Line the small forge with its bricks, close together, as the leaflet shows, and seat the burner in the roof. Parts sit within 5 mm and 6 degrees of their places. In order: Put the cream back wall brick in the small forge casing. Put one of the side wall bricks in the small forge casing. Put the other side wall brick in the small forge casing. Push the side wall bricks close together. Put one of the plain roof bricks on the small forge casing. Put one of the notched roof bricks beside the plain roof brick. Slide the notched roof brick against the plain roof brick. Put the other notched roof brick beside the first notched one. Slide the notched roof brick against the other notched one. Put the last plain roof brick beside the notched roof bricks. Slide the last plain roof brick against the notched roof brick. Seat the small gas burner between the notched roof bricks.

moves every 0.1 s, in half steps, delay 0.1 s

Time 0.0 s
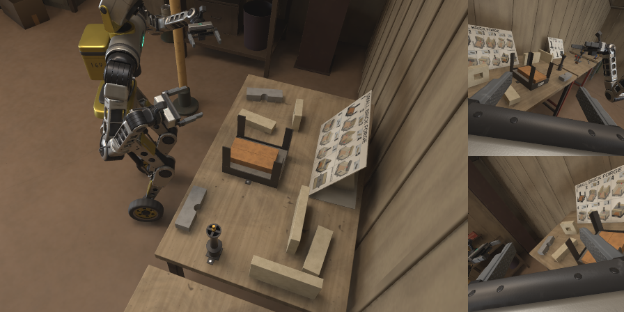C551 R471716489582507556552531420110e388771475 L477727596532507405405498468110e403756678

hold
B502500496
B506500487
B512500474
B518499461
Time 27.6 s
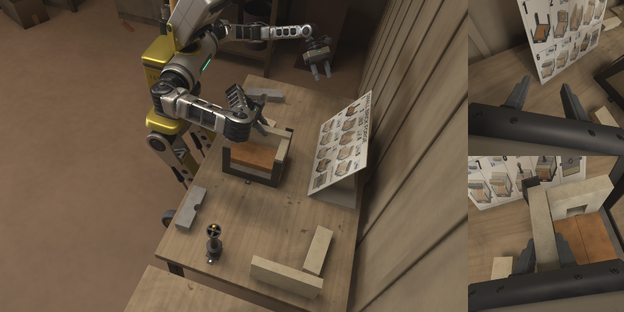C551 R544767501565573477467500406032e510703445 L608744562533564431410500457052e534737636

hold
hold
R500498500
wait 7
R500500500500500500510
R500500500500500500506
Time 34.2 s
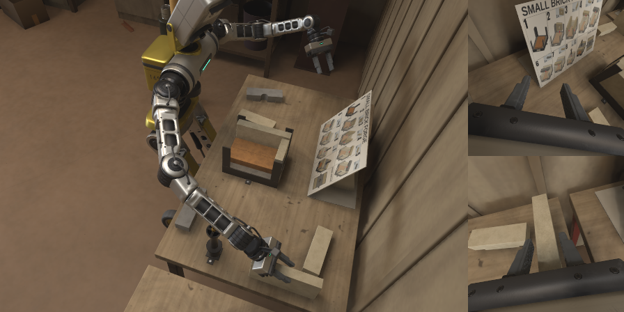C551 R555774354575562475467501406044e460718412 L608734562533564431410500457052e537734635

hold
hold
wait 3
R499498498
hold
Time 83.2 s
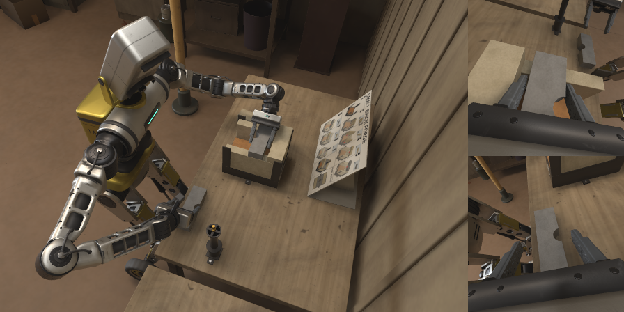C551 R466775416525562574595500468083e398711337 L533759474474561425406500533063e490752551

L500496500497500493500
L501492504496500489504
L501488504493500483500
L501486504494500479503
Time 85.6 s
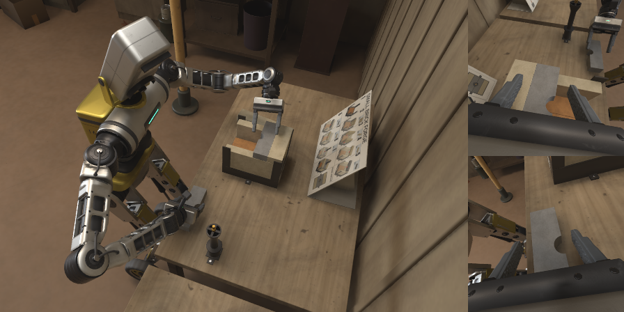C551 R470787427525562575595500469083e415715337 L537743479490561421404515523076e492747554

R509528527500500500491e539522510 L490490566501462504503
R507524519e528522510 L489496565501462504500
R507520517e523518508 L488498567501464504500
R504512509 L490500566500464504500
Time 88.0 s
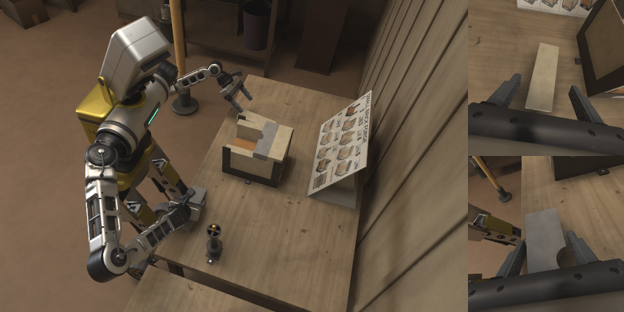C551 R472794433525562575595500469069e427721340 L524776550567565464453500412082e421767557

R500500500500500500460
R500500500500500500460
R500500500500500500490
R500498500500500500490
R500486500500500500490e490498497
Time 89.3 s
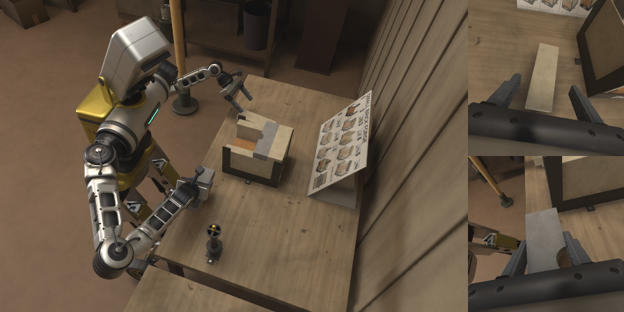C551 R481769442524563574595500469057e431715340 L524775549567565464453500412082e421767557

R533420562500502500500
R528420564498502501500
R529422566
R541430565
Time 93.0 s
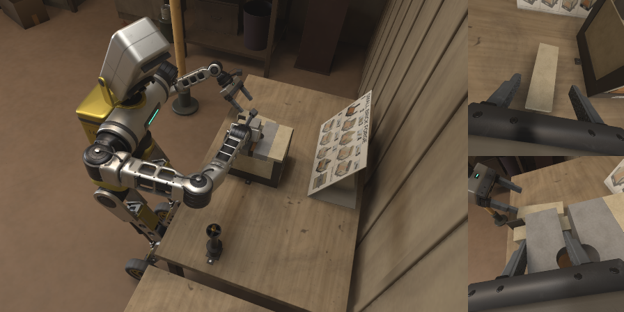C551 R526759497526561575594500467057e481714392 L524775549567565464453500412082e421768557

hold
hold
R497498497499500498500e499490496
R495496493498500494500e500480494
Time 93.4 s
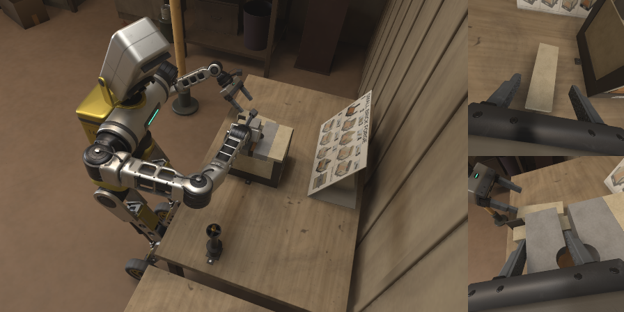C551 R526759497526561575594500467063e481714392 L524775549567565464453500412082e421768557

R495492487496500489504
R497490482493500483500
R496484478493500477503
R493486477490500476500
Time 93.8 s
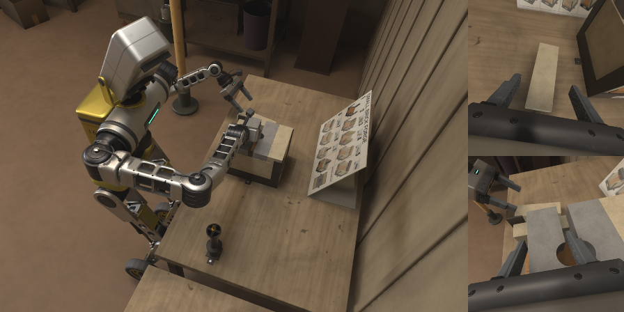C551 R525757495531561573594491467067e480709390 L524776549567565464453500412082e421767557

R494484479491500478503
R495486483493500481500
R503490486497500486500
R513496490
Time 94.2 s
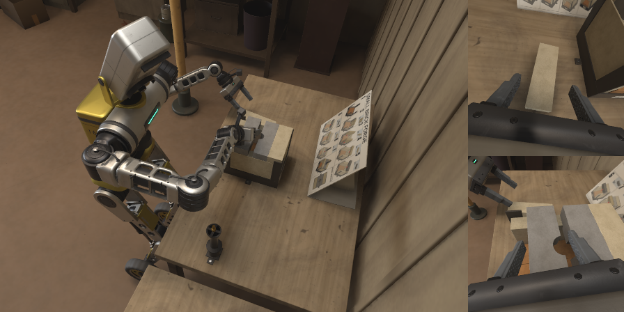C551 R524754490541559569591474468073e479707385 L524775549567565464453500412082e421767557

R520498492499500498500
R522500491
R519500493e501488504
R515500494e501490504
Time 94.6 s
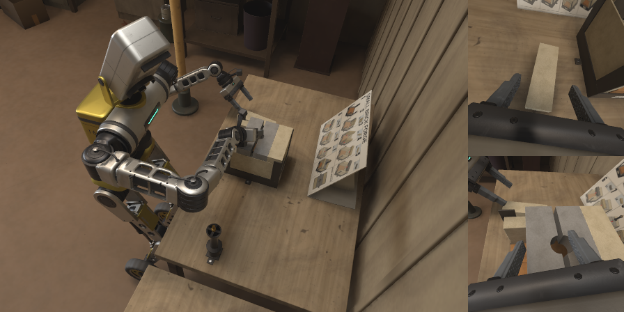C551 R527754488543559569590471469073e478706384 L524775549567565464453500412082e421767557

R509500496e501492502 Le500500504
hold
hold
hold
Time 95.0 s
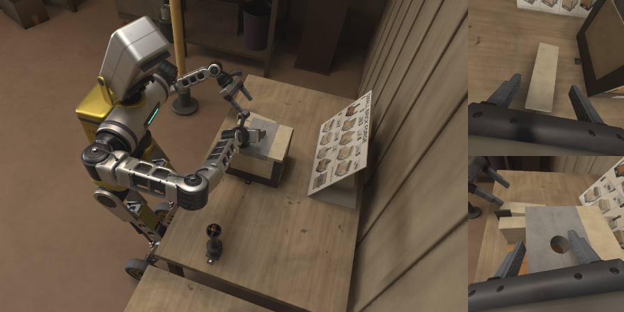C551 R529754488543559569590471469073e479705385 L524776549567565464453500412082e421767558

hold
R496490501501502502500 L509510496
R490480502503502507503 L520522490
R491464499506500515500 L530538484
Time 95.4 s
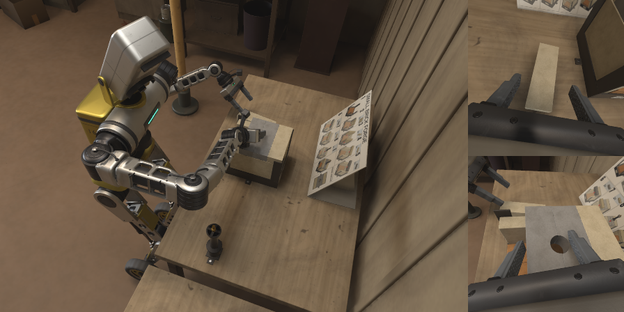C551 R529753488543559569590471468073e479704385 L525776549567565464453500412082e422767557

R495454487506500521497 L537548481
R495462450507504517500 L541550479
R492480415504508509497 L537546479500498500492
R484488396502512506500e449486415 L529538482
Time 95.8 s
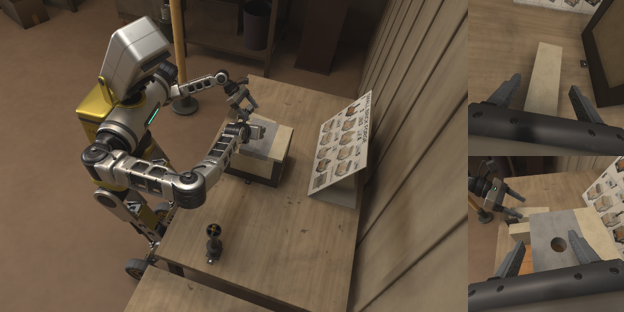C551 R527745483537561571593484466073e476699380 L532786545567565464453500412082e427770555

R476484398501512504496 L523530488500500500488
R471480402501512504500 L518524491
R467478401501512504497 L514518492
R463476403503512503500 L509510494
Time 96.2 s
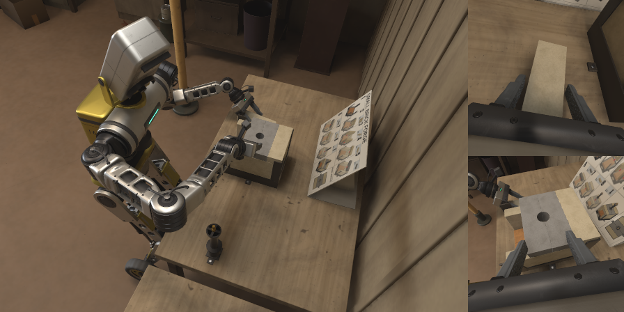C551 R523741461541561568589488457066e464696362 L538793542567565464453500412069e431773552

R462476405501512504496e415494433
R460476406501512504500e410496441
R456478406501512504497e404502448
R454480406501512504500
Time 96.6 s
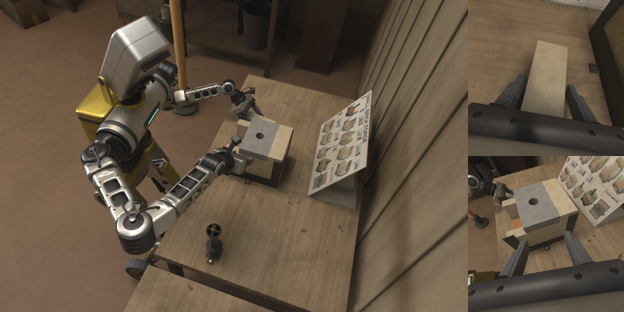C551 R515736440546560565585491448059e445695347 L539794542567565464453500412069e432773552

R454482406501512504497
R451490405501512504500
R451494405503512503500
R449504406503512503500
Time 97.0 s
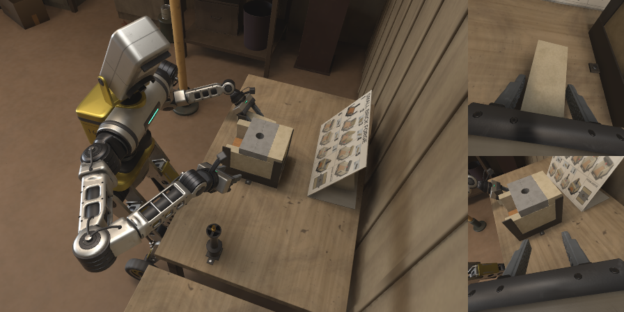C551 R505732419551560561580493440053e422699338 L539794542567565464453500412069e432773552

R450512408501512504500
R451522410501512504500
R452534412501512504500
R455546415501512502500
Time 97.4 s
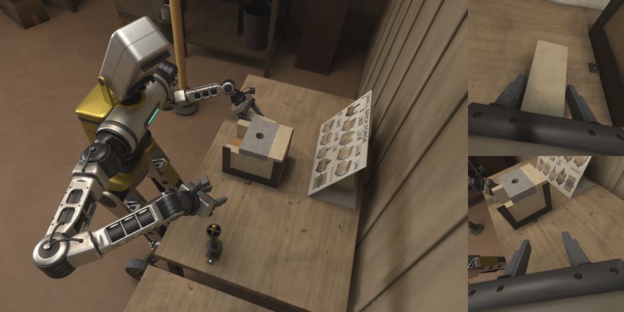C551 R494734399555560558574496433053e398705337 L539794542567565464453500412069e432773552

R457556420501510502500
R460568428503508503500e439516525
R464576432503508503500e454514520
R471578445501508502500e467510515
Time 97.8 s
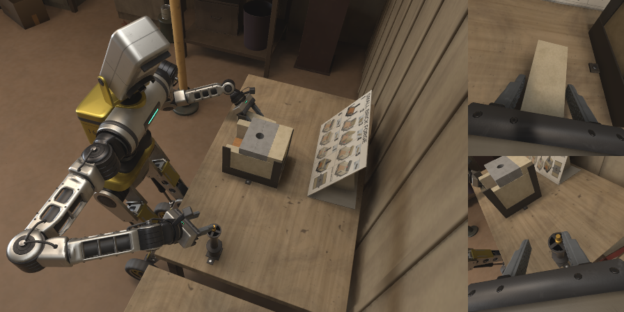C551 R485746382559560555569499428053e381709342 L539794542567565464453500412069e432773552

R478576457501506502500
R484560472
R491540482498502501500
R495518493498502501500
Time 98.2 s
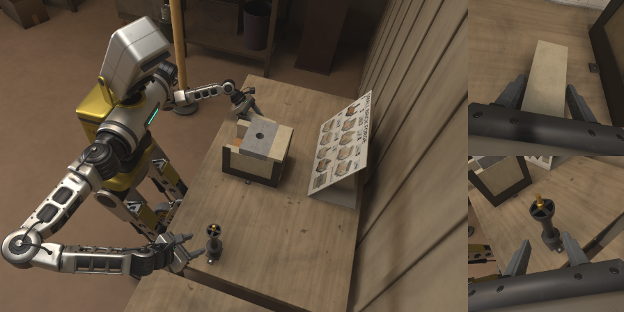C551 R480761372560560553566500425053e377711344 L539794542567565464453500412069e432773552

R499504498
hold
hold
L500500500500500500460
L500500500500500500460
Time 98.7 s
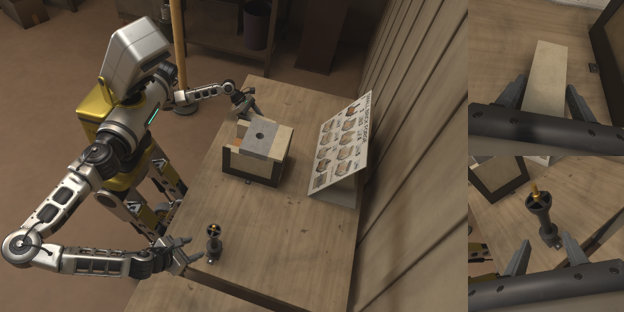C551 R479764371561560552565500424053e377711344 L539794542567565464453500412069e432773552

L500500500500500500460
L500500500500500500490
L500494500500500500490
L500480500500500500490
L500458500
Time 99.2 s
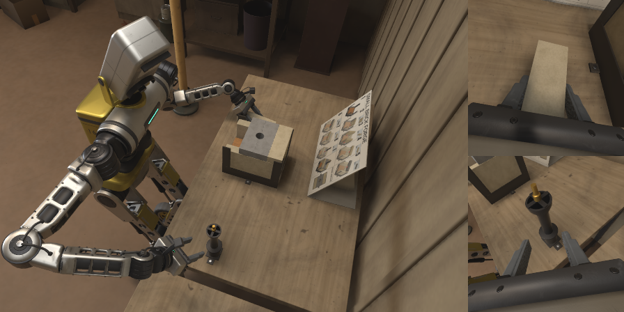C551 R479764371561560552565500424053e377711344 L539794542567565464453500412056e432773552

L500436500
L499416496499504498500
L496400489496508495500
L492392480494514491500e526480533
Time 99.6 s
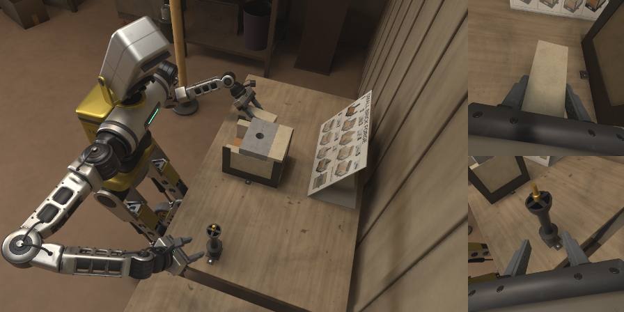C551 R479764371561560552565500424053e377711344 L539781541567565464452500412057e435771555

L490392474494518490500e529478534
L487392468494522490500
L483394464491526488500
L479404459491530488500
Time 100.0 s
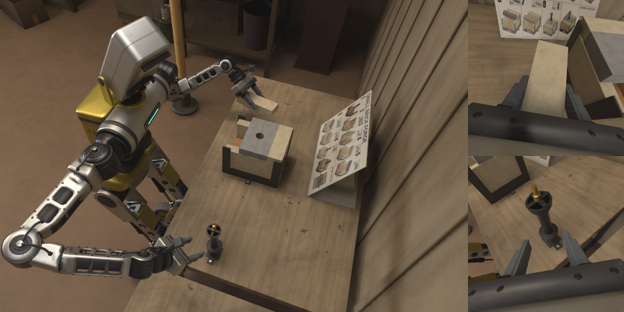C551 R479764371561560552565500424053e377711344 L537758536566559453442500419057e441767562

L478418455491532488500
L477432453490534491500
L474446452491534493500
L474462452494536496500
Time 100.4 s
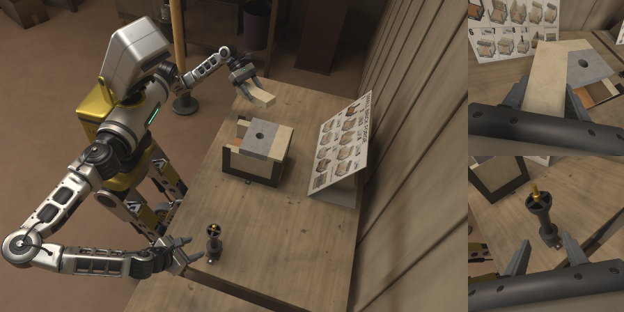C551 R479764371561560552565500424053e377711344 L532740526556550434424500435057e449763566

L472476453495536498500
L471486454497536499500
L471494454497536499500
L471504455500536500500
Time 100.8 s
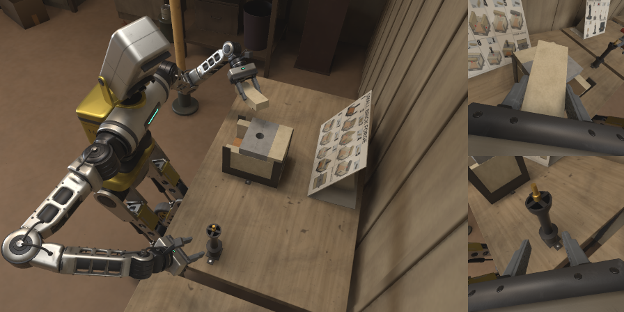C551 R479764371561560552565500424053e377711344 L526734516537547420409500458057e455760568

L471512455504536500500
L470516456507534501500
L470518458509534501500
L472520462511534500500
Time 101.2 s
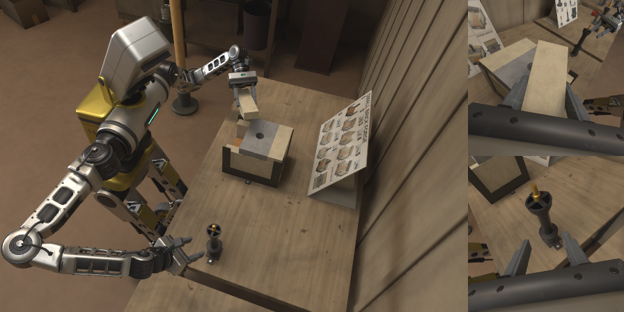C551 R479764371561560552565500424053e377711344 L519736506514549414401500484057e460758569

L474524463513534501500
L472524464515532500500
L473524465516530498500
L477522468516530496500e537488490
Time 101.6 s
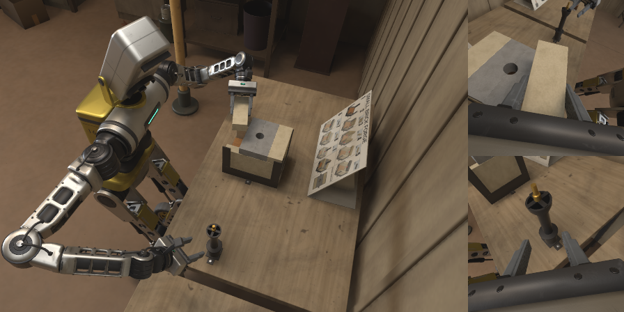C551 R479764371561560552565500424053e377711344 L514742497492558419400500509057e467754569

L479522474517528495500e537490485
L483518479516522496500e530488490
L488512486510516498500e521486498
L494508491506508498500e512488504
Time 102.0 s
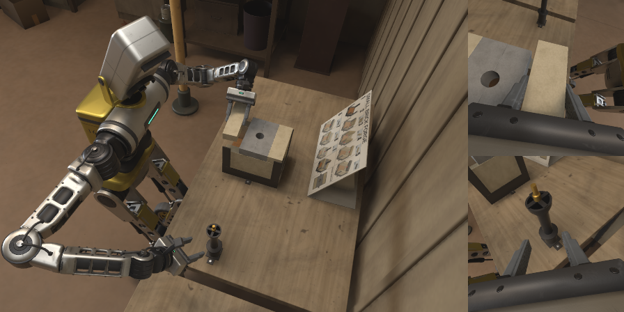C551 R479764371561560552565500424053e377710344 L509747491479568430404500529057e475751567

L499502496502502499500
R500500500
hold
hold
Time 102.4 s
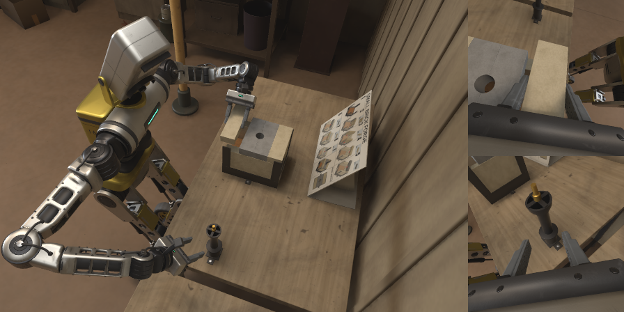C551 R479764371561560552565500424053e377711344 L508748490476570432406500533057e477749568

L500512500
L500526500
L497530499
L497526497
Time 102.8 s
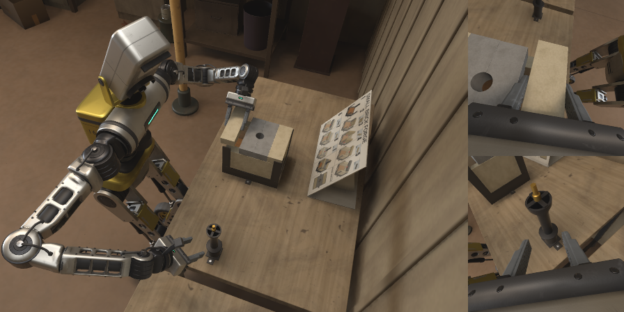C551 R479764371561560552565500424053e377711344 L508751490476569432405500533057e475750568

L499520496498500501500
L499514496496500501500
L499510498494500502500
L499510498494500500500
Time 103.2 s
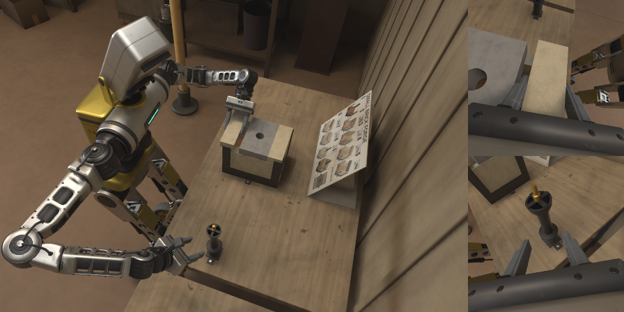C551 R479764371561560552565500424053e377711344 L508756490476568431405500533057e472752568

L500510500494500502500
L500510500496500501500
L500510500498500501500
L498510501498500501500
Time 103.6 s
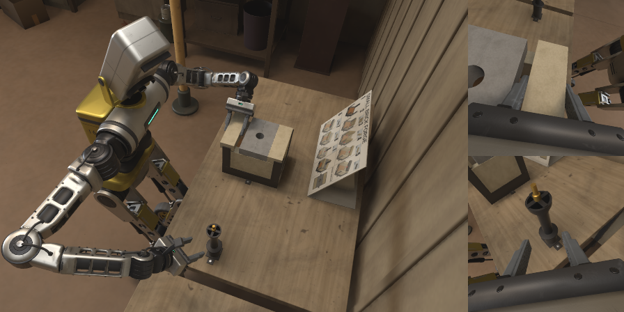C551 R479764371561560552565500424053e377711344 L508758490475565429406500533057e470754568

L500506500
L501502502
hold
hold
L500500500
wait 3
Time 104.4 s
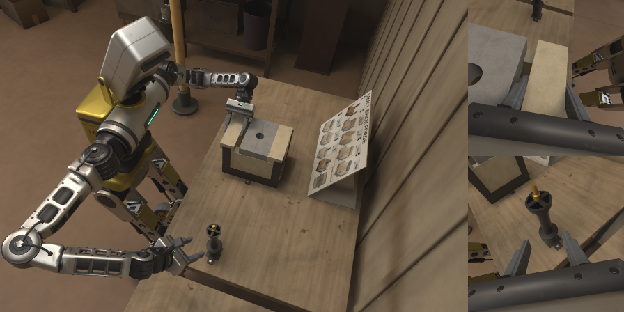C551 R479764371561560552565500424053e377711344 L508759490475565428406500533057e469755568

hold
hold
L500498500
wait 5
L500500500500500500510
L500500500500500500506
hold
L501500502499500496500
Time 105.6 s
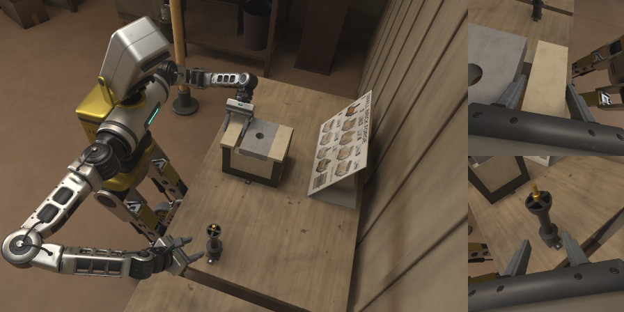C551 R479764371561560552565500424053e377711344 L508759490475565428406500533065e469754568

L501496504496500491504
L501490504494500485500
L501486504494500479504
L504484505493500477500
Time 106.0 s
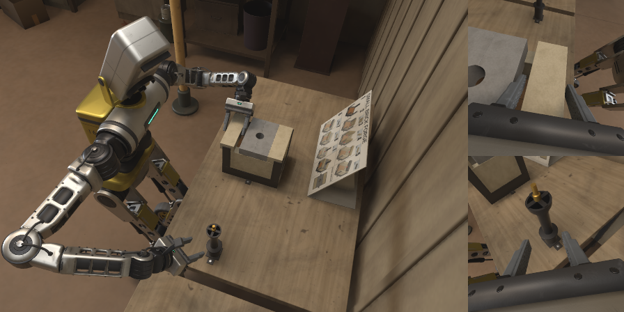C551 R479764371561560552565500424053e377711344 L508758490479564426406507533067e467755569

L504484505491500478500
L503486503492500480500
L504488500493500483500
L512492497496500491500
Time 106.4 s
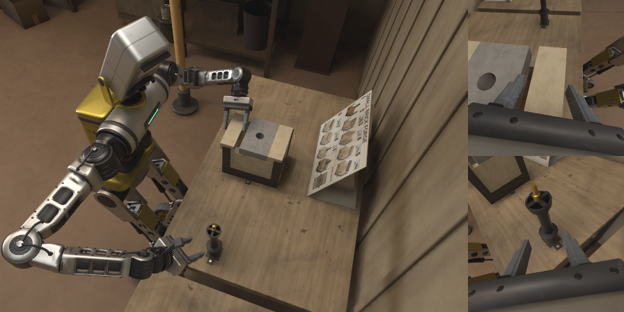C551 R479764371561560552565500424053e377711344 L509755491490563423408524532071e463756570

L519498494499500496503
L521500494
L519500493
L517500493
